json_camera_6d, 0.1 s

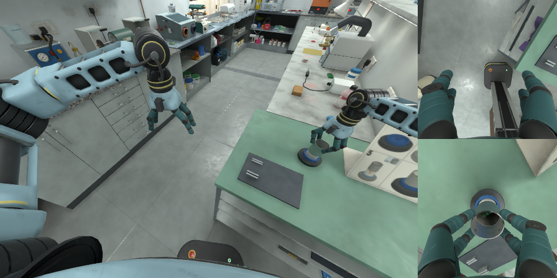R 483 23 595, 0 65 76, 36 71 -61, 40, tips 19 -28 131, 19 28 131, -19 28 131, -19 -28 131. L -121 -46 461, 0 65 76, 99 9 -8, 112, tips 19 66 131, 19 -66 131, -19 -66 131, -19 66 131. Base. Camera 577, 0 -65 -76
{"right": {"position": [0.483, 0.023, 0.595], "rotation": [0.931, -0.274, 0.241, 0.365, 0.708, -0.605], "gripper": 0.040, "thumb": [0.019, -0.028, 0.131], "index": [0.019, 0.028, 0.131], "middle": [-0.019, 0.028, 0.131], "ring": [-0.019, -0.028, 0.131]}, "left": {"position": [-0.121, -0.046, 0.461], "rotation": [0.118, -0.752, 0.648, 0.993, 0.089, -0.077], "gripper": 0.112, "thumb": [0.019, 0.066, 0.131], "index": [0.019, -0.066, 0.131], "middle": [-0.019, -0.066, 0.131], "ring": [-0.019, 0.066, 0.131]}, "base": [0.000, 0.000, 0.000]}

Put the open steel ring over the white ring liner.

{"right": {"position": [0.483, 0.034, 0.607], "rotation": [0.933, -0.269, 0.238, 0.359, 0.710, -0.606], "gripper": 0.025, "thumb": [0.019, -0.023, 0.130], "index": [0.019, 0.020, 0.129], "middle": [-0.019, 0.020, 0.129], "ring": [-0.019, -0.020, 0.129]}, "left": {"position": [-0.121, -0.046, 0.461], "rotation": [0.118, -0.753, 0.648, 0.993, 0.089, -0.077], "gripper": 0.112, "thumb": [0.019, 0.066, 0.131], "index": [0.019, -0.066, 0.131], "middle": [-0.019, -0.066, 0.131], "ring": [-0.019, 0.066, 0.131]}, "base": [0.000, 0.000, 0.000]}
